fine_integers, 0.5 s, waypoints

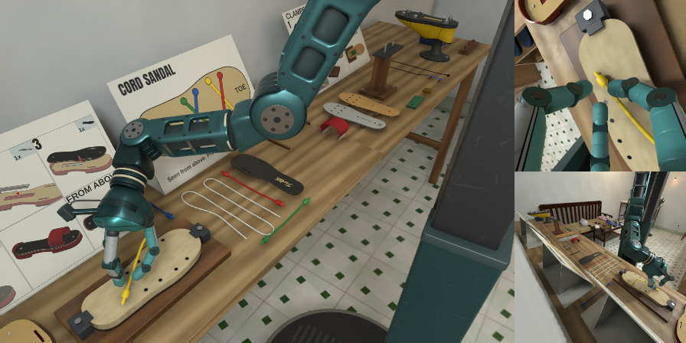R 369 313 89, -16 41 -90, 33 -84 -44, 21, tips 0 -19 152, 16 9 152, -16 9 152. Base. Camera -73 564 669, 42 -67 -62, -85 -52 -1
36871,31269,8927,-26446,-4964,1158,2052,0,-1861,15234,1587,916,15203,-1623,937,15236,0,0,0

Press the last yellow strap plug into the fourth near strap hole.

36640,31899,6569,-26662,-4476,1233,2095,0,-1837,15236,1597,931,15229,-1548,926,15268,-16,0,-3
